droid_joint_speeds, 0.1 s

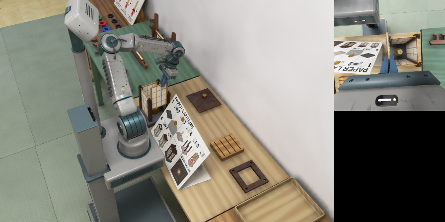R joints -91 56 -82 112 54 92 165, 347 265 298, -37 -1 -93, -3 100 0, 3. Torso joints 597. Base. Camera -248 -878 1498, 32 59 -74, 89 -46 2

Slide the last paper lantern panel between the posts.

[0.12, 0.17, 0.27, 0.08, 0.23, -0.22, -0.10, 1.00, 0.000, 0.000, 0.000, 0.00]
